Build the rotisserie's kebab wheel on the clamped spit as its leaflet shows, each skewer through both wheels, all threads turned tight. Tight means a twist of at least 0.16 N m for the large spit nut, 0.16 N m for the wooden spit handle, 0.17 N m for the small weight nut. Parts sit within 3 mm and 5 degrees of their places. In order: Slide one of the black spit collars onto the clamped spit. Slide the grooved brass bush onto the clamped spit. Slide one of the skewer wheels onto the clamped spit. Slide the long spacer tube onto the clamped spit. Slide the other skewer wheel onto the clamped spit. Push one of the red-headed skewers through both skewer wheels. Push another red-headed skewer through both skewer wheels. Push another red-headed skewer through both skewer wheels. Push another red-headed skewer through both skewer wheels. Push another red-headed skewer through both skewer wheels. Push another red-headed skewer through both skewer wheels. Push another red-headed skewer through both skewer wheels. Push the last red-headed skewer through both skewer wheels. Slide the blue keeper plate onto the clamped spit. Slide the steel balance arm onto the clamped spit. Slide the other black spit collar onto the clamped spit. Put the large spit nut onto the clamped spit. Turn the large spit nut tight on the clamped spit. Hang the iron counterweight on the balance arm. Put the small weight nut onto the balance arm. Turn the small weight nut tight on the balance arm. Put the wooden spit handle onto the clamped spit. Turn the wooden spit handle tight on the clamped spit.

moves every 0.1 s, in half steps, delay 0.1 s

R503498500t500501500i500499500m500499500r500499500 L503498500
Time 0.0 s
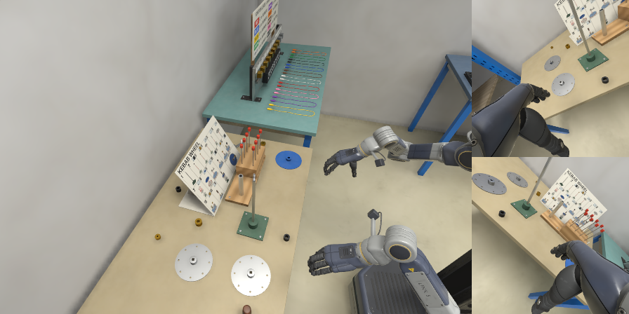C545 R606711428500600500402500518096t515488623i521606624m504606625r487607622l472604602e684708457 L564699327500600500598500482096t515512623i521394624m504394625r487393622l472396602e626696273

R512488502498496503500t500509501i500491501m500491500r500491500l500493504
R530470504493488505500t500512501i500487501m500488500r500488500l500491505
R551450507487478507500t500515501i500486501m500488500r500488500l501491504
R568432511483472509500t500513500i500488500m500488500r500488500l501490504
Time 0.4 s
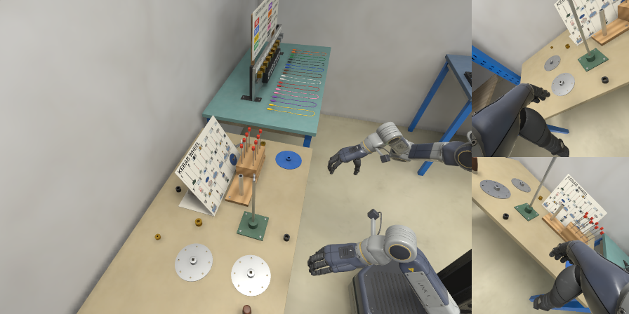C545 R610706429498600496401498512082t515498624i521594625m504596625r488596622l472597606e686708457 L564699327500600500598500482096t515512623i521394624m504394625r487393622l472396602e626696273

R580422512480466509500t500512500i500489500m500488500r500488500l500492502e543492519
R586414515477462513500t500506500i500491500m500488500r500489500l500491502e559472535 L501500498
R588412514477460513500t500505500i500495500m500495500r500495500e576456543
R590410516477460513500t500501500i500500499m500500499r500496500l500495500e577450538
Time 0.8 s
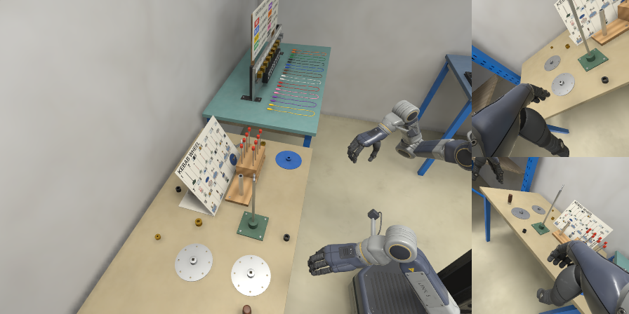C545 R627689431492598480401489487056t515511624i521581626m504582625r488582622l472586609e697706462 L564699327500600500598500482096t515512623i521394624m504394625r487393622l472396602e626696273

R584416513478464511500t500511499i500495499m500498499r500498500e572454529
R572428509480468509500t500502500i500499500m500498500e553464520
R555444508482474506500t500509499i500494500m500496500e525478510
R539460506486482504500t500497501i500501501m500499501e515484507
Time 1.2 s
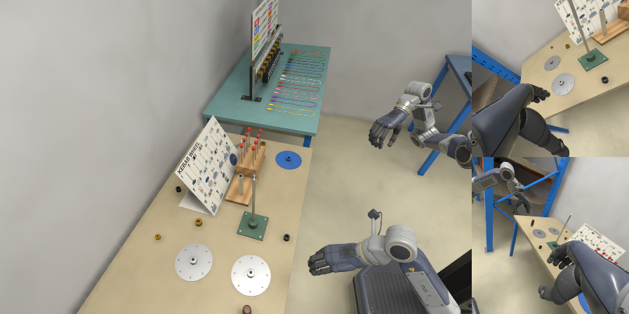C545 R644672433491593464409477465047t515517624i521578625m504580625r488580622l472582609e712696468 L564699327500600500598500482096t515512623i521394624m504394625r487393622l472396602e626696273

R523476503493490502500t500497500i500502500e513486506
R510490500
Rt500498500
hold
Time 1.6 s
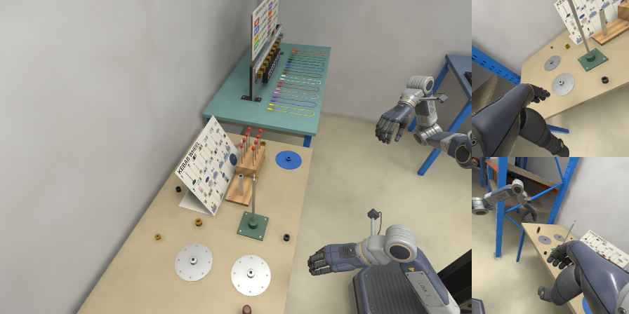C545 R648668434492591459412474460050t515514624i521579625m504579626r488580622l472582609e715694469 L564699327500600500598500482096t515512623i521394624m504394625r487393622l472396602e626696273

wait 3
R502498497
hold
R502498497
hold
hold
L487512484511506496500t500495501i500504501m500505500r500505500l500503502
L471528466523512493500t500489501i500512501m500512500r500512500l500509505
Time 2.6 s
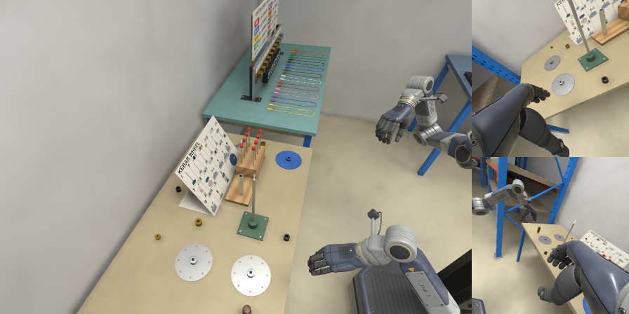C545 R648668434492591459412474460050t515514624i521580625m504579626r488580622l472582609e715693469 L564699327501600501598500481096t515512623i521394624m504394625r487393622l472396602e626696273

R502498497 L457544451536518490500t500488501i500513501m500512500r500512500
L448554440544522487500t500487500i500511500m500512500r500512500l501509504
L445556438544522487500t500488500i500511500m500512500r500512500l501510503
L451552443542518490500t500488500i500511500m500512500r500512500l500510502
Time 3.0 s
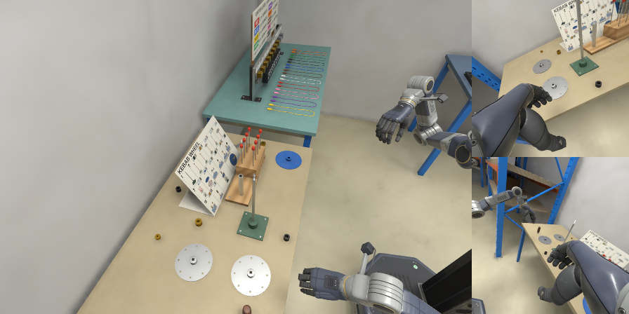C545 R648668433492591459412474460050t515514624i521579625m504579626r488580622l472582609e715693469 L554709317512595527594497466072t515496624i521410626m504409625r488409622l472406608e632702269

L464538458532514492500t500494500i500510500m500510500r500510500l500507501
L476524473521510496500t500496500i500504500m500505500r500505500l500505500
L489510488511504499500t500497500i500503500m500503500r500503500l500504500
L498502496503500500500t500497500
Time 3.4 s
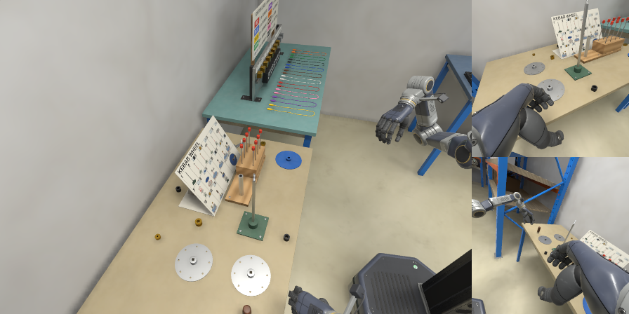C545 R648668433492591459412474460050t515514624i521580625m504579626r488580622l472582609e715693469 L546717310521586546590501457052t515487624i521421626m504420625r488420622l473418609e630701270

Lt500493499i500505499m500503499
Lt500499500i500501500m500501500
Li500499500
hold
L504500498
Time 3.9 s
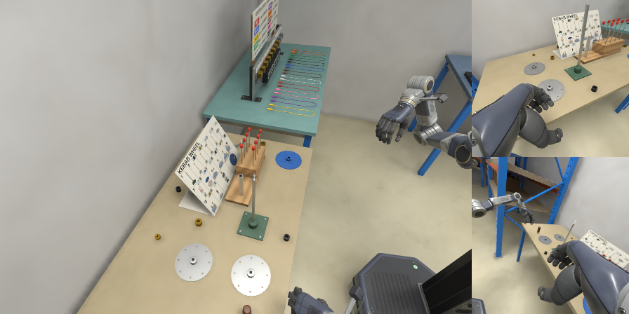C545 R648668433492591459412474460050t515514624i521579625m504579626r488580622l472582609e715693469 L546717310521587545590500457047t515484624i521422625m504422625r488421622l472419609e630701270

hold
L502498497
hold
hold
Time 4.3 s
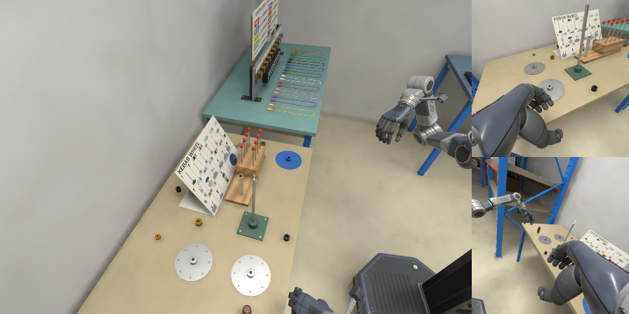C545 R648668433492591459412474460050t515514624i521580625m504579626r488580622l472582609e715693469 L547717309521587545590500457048t515485624i521422625m504422625r488421622l472419609e631701270

hold
Li500499500
Lt500506501i499492501m500511495r500506498l500502500
Lt500516501i497482501m501526480r501523488l503517497
Lt500523499i495478499m502531461r502538465l506537482
Lt500521498i495482497m502521458r502531456l506539460
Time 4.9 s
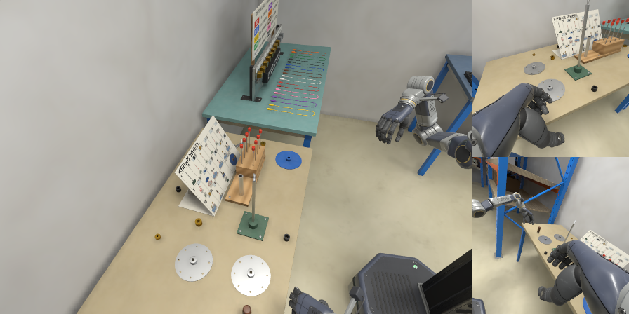C545 R648668433492591459412474460050t515514624i521579625m504579626r488580622l472582609e715693469 L547717309521587545590500457056t515496626i519408627m505442612r488438614l474431608e631701269

Lm501508472r502513460l504522457
Lm500501489r501501479l501505473
Lm500500496l499498491
Lr500500498l500499497
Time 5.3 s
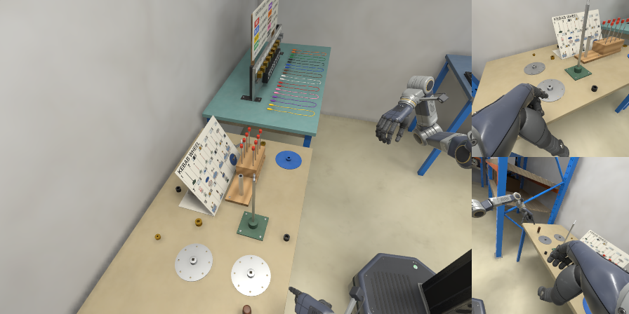C545 R648668433492591459412474460050t515514624i521579625m504579626r488580622l472582609e715693469 L547717309521587545590500457072t515512623i515395624m506456576r490460568l479462563e631701269

Lr500500499l500499497 B501501499
B505502496
B511505493
B517508489
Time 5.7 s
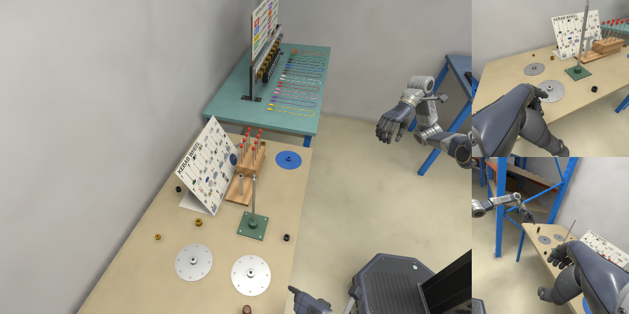C545 R648667434491591459412474461050t515514624i521579625m504579626r488580622l472582609e715693469 L545716310521587545590501456072t515513623i515395624m506456575r490460567l478460560e629701270

B523510485
B529512481
B534515477
B538517474
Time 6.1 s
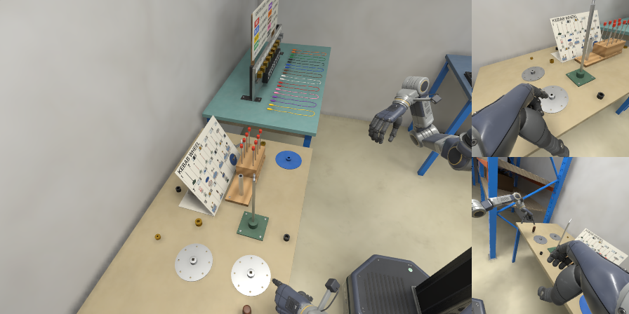C545 R640668434490591459410474465050t515514624i521579625m504579626r488580622l472582609e710693467 L531717316524587544588500452072t515513623i515395624m506456575r490460567l478460560e615701271

B543518472
B547519469
R500500500 B551521466
B554523464
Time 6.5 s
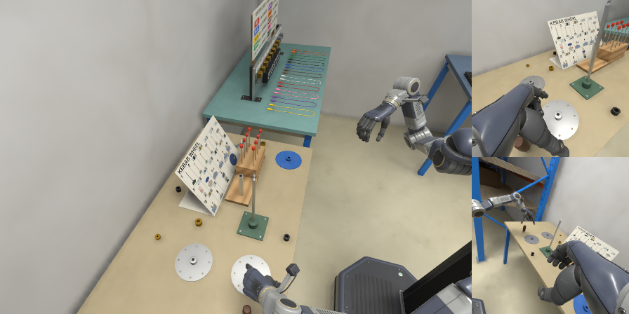C545 R627668437486591461407474474050t515514624i521579625m504579626r488580622l472582609e700693463 L509717329528587542583500444072t515513623i515395624m506456575r490460567l478460560e589701276

B556524462
B558524461
L503498500 B561525460
B562525459
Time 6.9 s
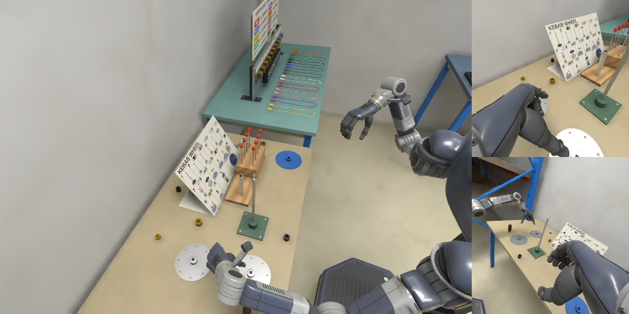C545 R612668441481591463405474485050t515514624i521579625m504579626r488580622l472582609e687693459 L481717348532587538576500435072t515513623i515395624m506456575r490460567l478460560e556701286

B562525459
B562526459
B561526459
B560525460
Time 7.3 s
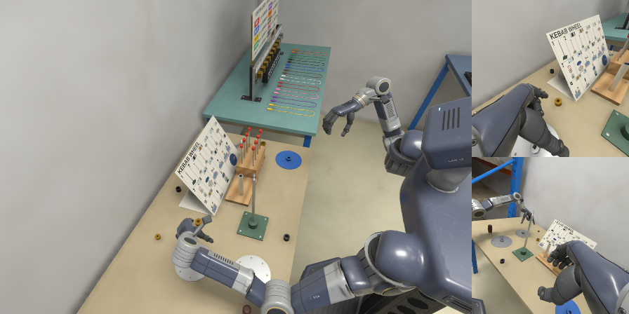C545 R595668449477591465403474497050t515514624i521579625m504579626r488580622l472582609e673693456 L454717373537587534567500426072t515513623i515395624m506456575r490460567l478460560e520701302

B558524461
B556523463
B553522465
B549520467
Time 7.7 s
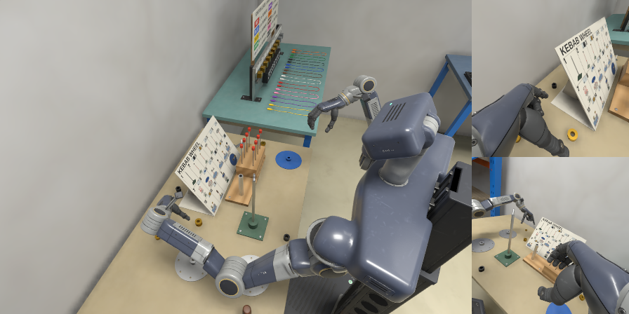C545 R581668457473591468404474509050t515514624i521580625m504579626r488580622l472582609e659693455 L431717399541587529558500418072t515513623i515395624m506456575r490460567l478460560e489701321

B545519469
B541518472
B537516476
B532513479
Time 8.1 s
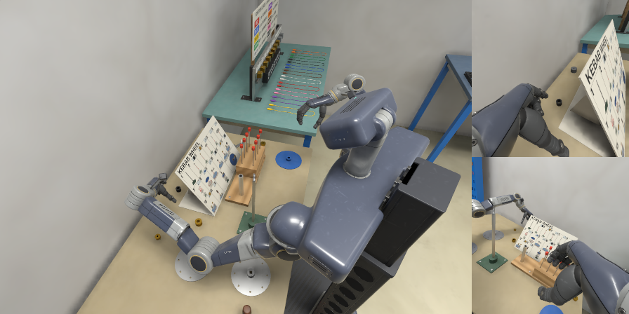C545 R571668465470591471405474517050t515514624i521580625m504579626r488580622l472582609e648693456 L417717420543587525550500413072t515513623i515395624m506456575r490460567l478460560e466701338

B526511482
B521509486
B515507490
B509505494
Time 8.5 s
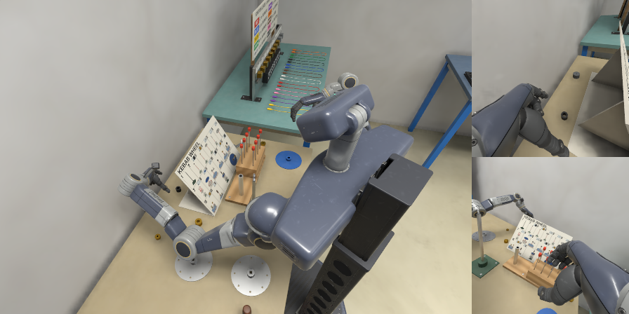C545 R565668470469591472406474522050t515514624i521580625m504579626r488580622l472582609e640693457 L409717434545587523545500411072t515513623i515395624m506456575r490460567l478460560e451701351

hold
hold
hold
hold
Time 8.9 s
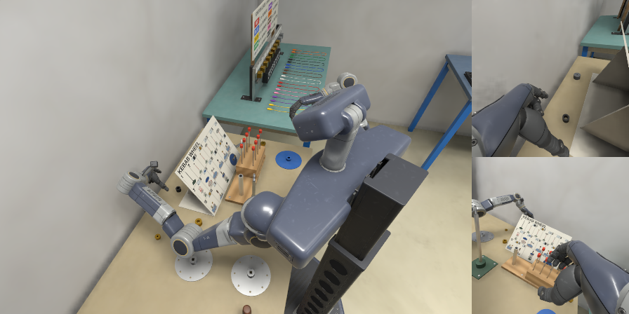C545 R565668470468591473406474523050t515514624i521580625m504579626r488580622l472582609e640693457 L409717434544587523545500411072t515513623i515395624m506456575r490460567l478460560e450701352

hold
hold
hold
hold
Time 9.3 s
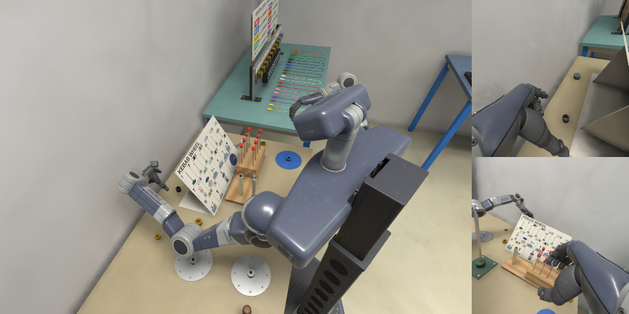C545 R565668470468591472406474523050t515514624i521580625m504579626r488580622l472582609e640693457 L408717435545587523545500411072t515513623i515395624m506456575r490460567l478460560e450701352

L501516483t500496501i500504501
L499536466t500488502i500511502
L496556448500502500500t500487501i500512501
L495570442t500487500i500513500
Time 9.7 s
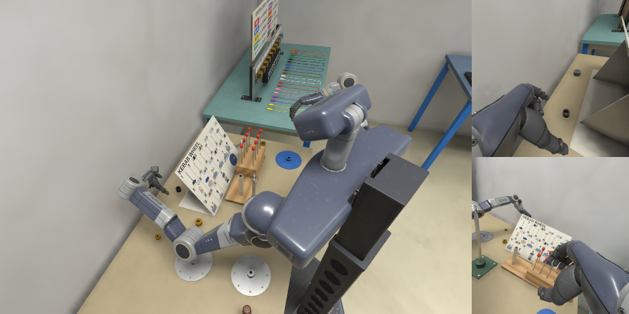C545 R565668470468591472406474523050t515514624i521580625m504579626r488580622l472582609e640693457 L408722430544587523545501411060t515505625i515403626m506456575r490460567l478460560e452704350

L499574469500502500500t500490500i500511500
L505568507t500488500i500512500
L509552540t500494500i500505500r500500499
L511532560t501482498i501516498m500501497r500500497l501500498
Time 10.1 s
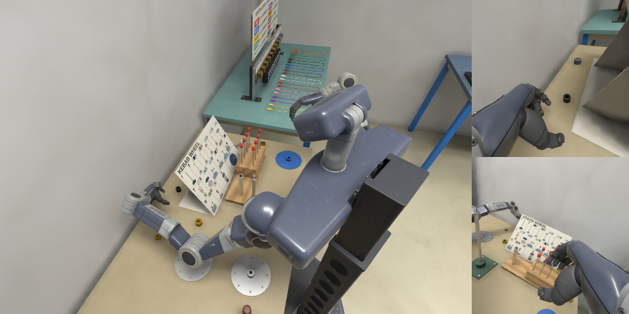C545 R565668470468591473406474523050t515514624i521580625m504579626r488580622l472582609e640693457 L408739428545587522543500410037t515489625i515419625m506456574r490460566l478460560e456710348

L510516554t500497500i500503500m500501500r499500500l500501500
L507510536500500500500t500501500i500501500r500500501
L503504518t499504501i499495501l500500501
Li500498500
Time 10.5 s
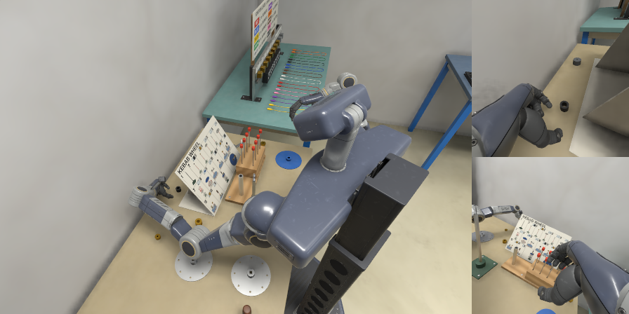C545 R565668470468591472406474523050t515514624i521580625m504579626r488580622l472582609e640693457 L410742437545587521543500410030t515485624i515423625m506457574r490460566l478461560e456708353

Lt500499500
hold
L502500501t500495500i500504500
L506506515t500494500i500505500m500499499r500500499l500500499
L511512532t501482497i501517497m500500498r500500497l500500498
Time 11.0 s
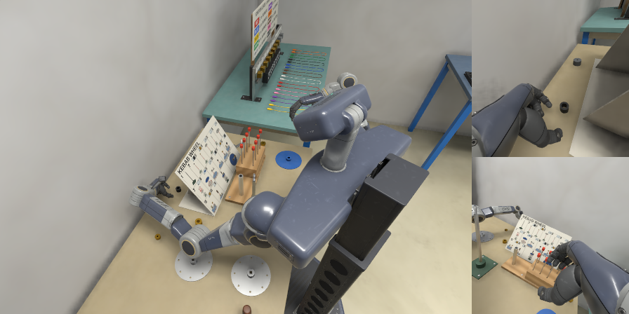C545 R565668470468591472406474523050t515514624i521580625m504579626r488580622l472582609e640693457 L410743439545587522543500410025t515481625i515425625m506457574r490460566l479461560e456708355

L512516543t500496499i500504499m500499500r499500500l501500500
L513516544t500503500i500497500m500500501r500500501l500500501
L514520534i499492502l500500501
L515526522
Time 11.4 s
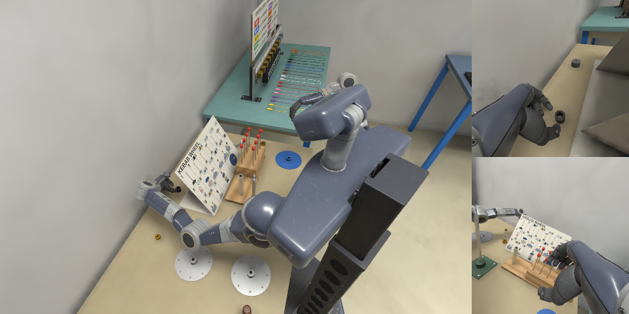C545 R565668470468591472406474523050t515514624i521580625m504579626r488580622l472582609e640693457 L413746447545586522543500410020t515477624i515428625m506456574r490460566l479461560e456707360

L516526512
L513522506
L507512501i500501500
L503504500
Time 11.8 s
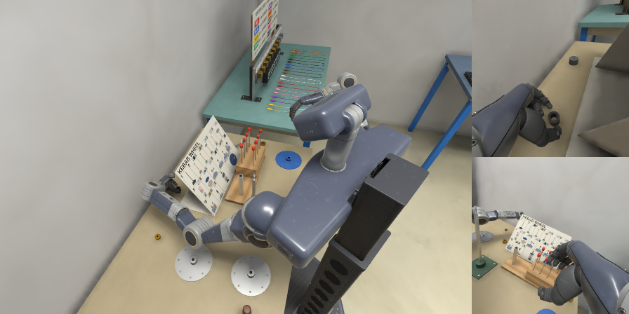C545 R565668470468591472406474523050t515514624i521580625m504579626r488580622l472582609e640693457 L415752450545587522543500410024t515480624i515426626m506457574r490460566l479461560e458708362

hold
hold
hold
L501502498
L501508498
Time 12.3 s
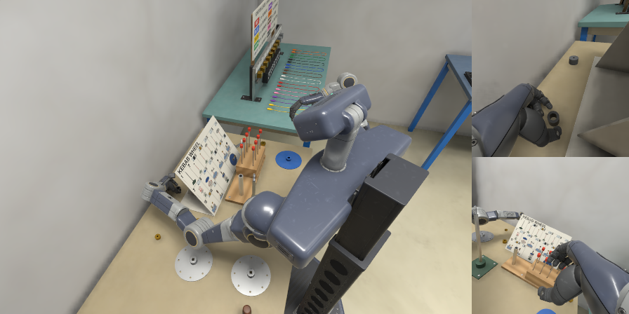C545 R565668470468591472406474523050t515514624i521580625m504579626r488580622l472582609e640693457 L415752450545587522543500410024t515480624i515426626m506457574r490460566l479461560e458708362

L501510498
L500510497
L500510497
L501510498
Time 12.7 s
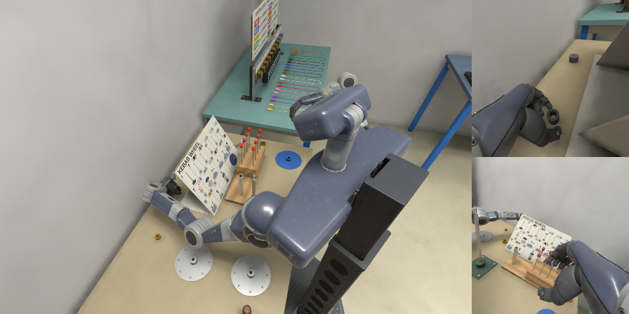C545 R565668470468591472406474523050t515514624i521580625m504579626r488580622l472582609e640693457 L415754450545586522543500410024t515480624i515426626m506457574r490460566l479461560e459708362

L501510498499500502500
L501498498500500500500
L501498498500500500500
hold
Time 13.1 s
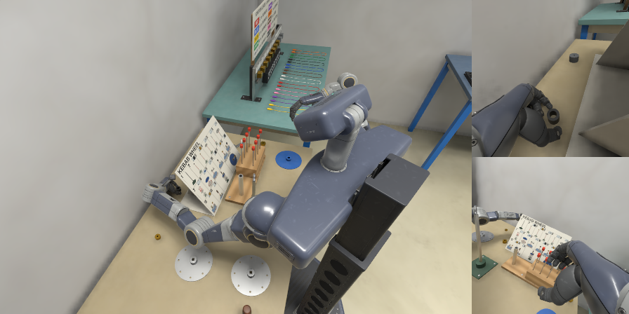C545 R565668470468591472406474523050t515514624i521580625m504579626r488580622l472582609e640693457 L415754450545587522543500410024t515480624i515426626m506457574r490460566l479461560e459708363

hold
hold
hold
L502500497
L502504497
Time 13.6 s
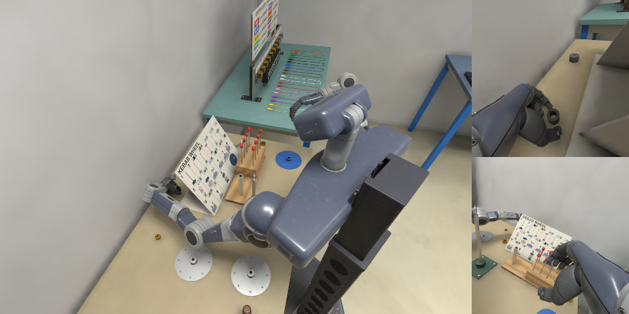C545 R565668470468591472406474523050t515514624i521580625m504579626r488580622l472582609e640693457 L415755450545587522543500410023t515480624i515426626m506457574r490460566l479461560e459708363

L502508497
L502512497
L501500498
Lt498501501
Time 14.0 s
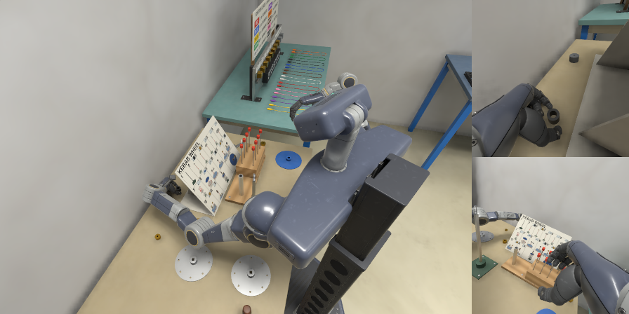C545 R565668470468591473406474523050t515514624i521580625m504579626r488580622l472582609e640693457 L415755450545587522543501410023t516480624i515426626m506457574r490460566l479461560e459708363

hold
Lt499500500
hold
hold
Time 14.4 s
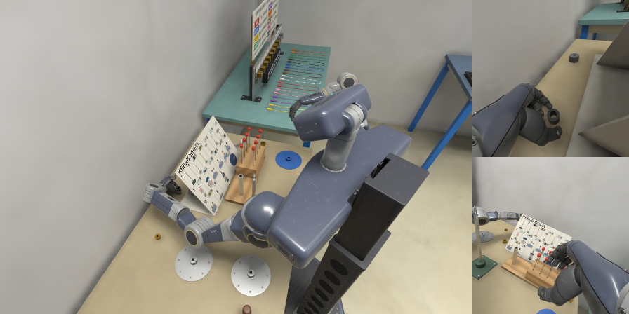C545 R565668470468591472406474523050t515514624i521580625m504579626r488580622l472582609e640693457 L415755450545587522543500410023t516480625i515426626m506457574r490460566l479461560e459708363

L501500498t499497500i500504500
Lt499495500i500506500
Li500506500
Lt500495500i500506500
L501500498t499495500i500506500
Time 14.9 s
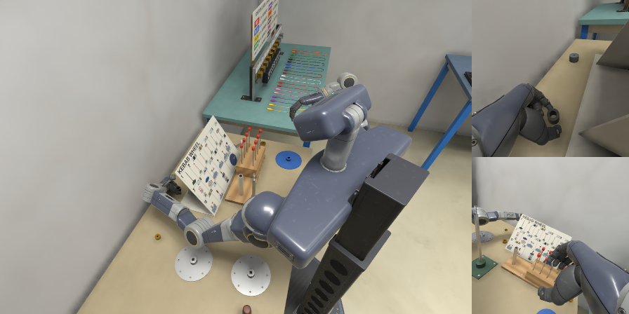C545 R565668470468591472406474523050t515514624i521580625m504579626r488580622l472582609e640693457 L415755450545587522543500410018t516477625i515431626m506457574r490460566l479461560e459708363

Lt499495500i500506500
Lt499495500i500507500
Lt499497499i500504499
Lt500493498i501508497m500500499r500500499l500500499
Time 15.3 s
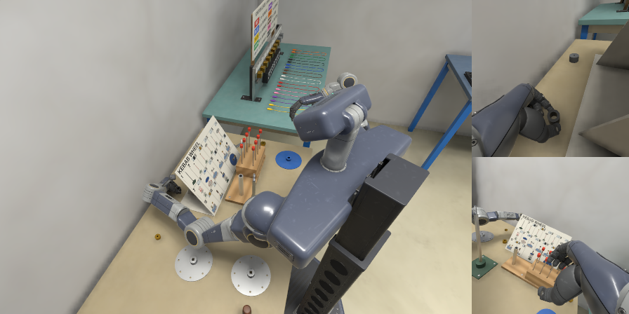C545 R565668470468591472406474523050t515514624i521580625m504579626r488580622l472582609e640693457 L415754450545587522543500410012t516473625i515436626m506457574r490460566l479461560e459708363

Lt501488496i502512495m500500497r500500497l501500497
L500498497t501486496i502513496
L495488491m500500497r500500497l501499497
L488476483t500490498i501508498m500500497r500500497l501500498
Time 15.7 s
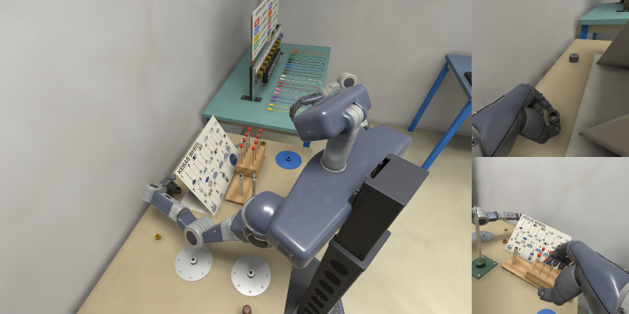C545 R565668470468591472406474523050t515514624i521580625m504579626r488580622l472582609e640693457 L415755450545587522543500410011t516473624i515438625m506456572r490460564l479461557e459708363

L479470465t500494499i501506499m500500497l500500498
L474468446m500500497r500500497l500500498
L478470434m500500497
L483472428m500500497r499499498l500499499
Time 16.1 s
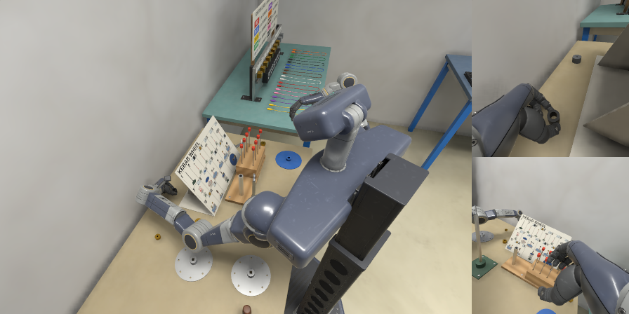C545 R565668470468591472406474523050t515514624i521580625m504579626r488580622l472582609e640693457 L410748441545587522544500410012t516473624i515437626m506456568r491460560l479460554e457709356

L485464419t500492498i501508497l500499499
L490454413t500491498i501509497m500499498l500499499
L509446412500504500500t500489497i501510497m500499498r500499498l500499498
L531436420500506500500t501488497i502511497
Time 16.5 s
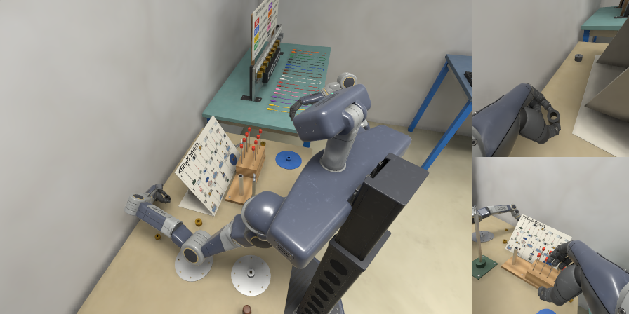C545 R565668470468591472406474523050t515514624i521580625m504579626r488580622l472582609e640693457 L408740423544587522544501410012t515473624i515438625m507455565r490459559l478459553e458713345

L556430432498506499500t501487497i502512497m500500498e519520454
L578428444498508499500t501487497i502513496r500499499
L588428450500510497500l500500499
L590428451500510497500r500499499
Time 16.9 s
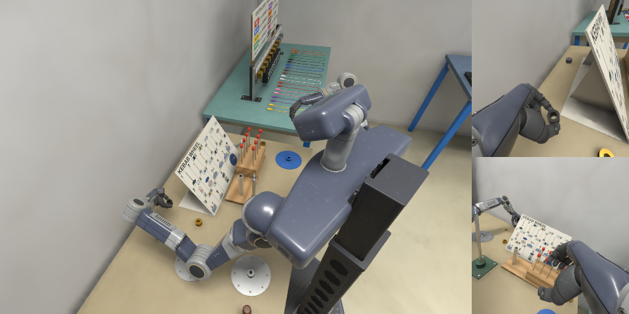C545 R565668470468591472406474523050t515514624i521580625m504579626r488580622l472582609e639693457 L419727410545587520540501408011t515472624i515437626m507455563r490458557l478458552e462717338

L589426453500512497500r500499499
L591426457501514498500e501498467
L591426463501518498500e485480445
L595426468500522497500e473462435
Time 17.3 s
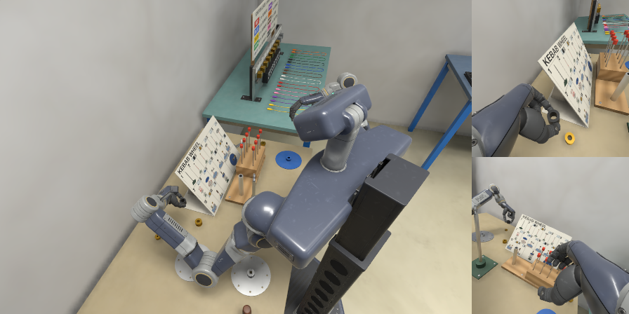C545 R565668470468591472406474523050t515514624i521580625m504579626r488580622l472582609e639693457 L438711400546587517533501406011t515473624i515438626m507455563r490457556l478458551e466719332

L597424478500526497500e462444436
L600424487500532497500e452430444
L599426497500538497500e444412455
L600426506500542497500e441404478
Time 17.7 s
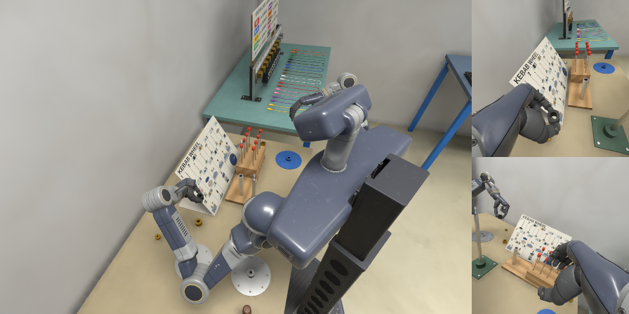C545 R565668470468591472406474523050t515514624i521580625m504579626r488580622l472582609e639693457 L459695395548587507514500401011t515473624i515438626m507455563r490457556l478458551e459708319

L601426511500544497500e443418521
L602426517500548497500e444432560
L602426520500550497500e448432584
L602428520500548497500e458432594
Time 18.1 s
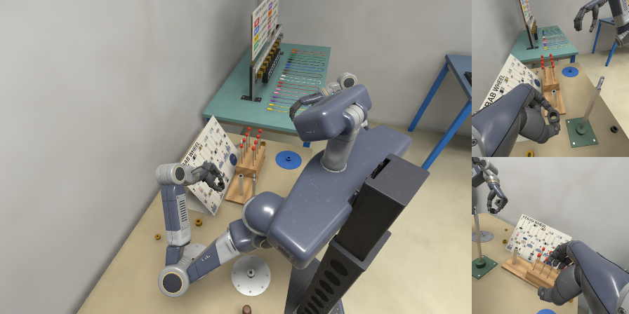C545 R565668470468591473406474523050t515514624i521580625m504579626r488580622l472582609e639693457 L481679396548587490481500402011t515473624i515438626m507455563r490457556l478458551e446690322

L592436517501542498500e470438589
L577444513502536497500
L558458508501526496500
L537472504500518497500t502488497i502511497
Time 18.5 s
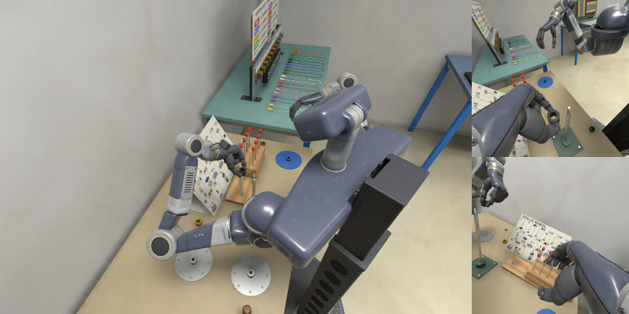C545 R565668470468591472406474523050t515514624i521580625m504579626r488580622l472582609e639693457 L500665399543587476450500413011t515473624i515438626m507455563r490457556l478458551e439676341

L519486502t501490497i501509497
L506496499500502500500t501494499i501505499
Lm500500501r500500501l501500501
Lt500494499i501506498m500500502r500501502l501500502
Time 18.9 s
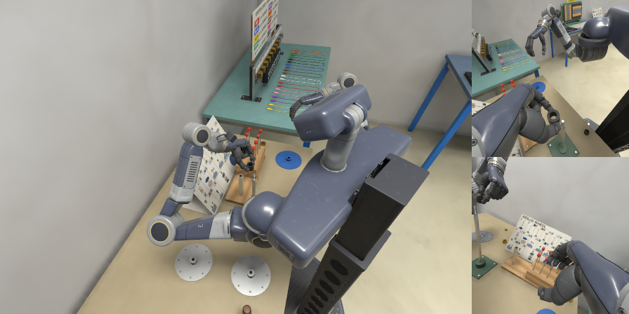C545 R565668470468591472406474523050t515514624i521580625m504579626r488580622l472582609e640693457 L505661400541587472443500418012t516473624i515437626m507455563r490457556l478458551e439672348

L501500496l501501502
L507502491
L514506483
L516506480m500501501r500500501
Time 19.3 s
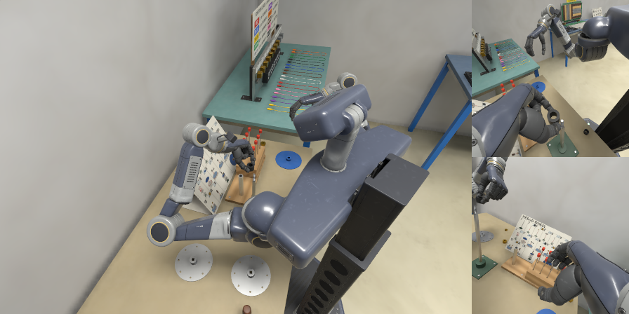C545 R565668470468591472406474523050t515514624i521580625m504579626r488580622l472582609e639693457 L506662400541587472444500417012t516473624i515437625m507455564r490458558l479459553e439672348

L512506482
L506510489
L501514496
L501520498
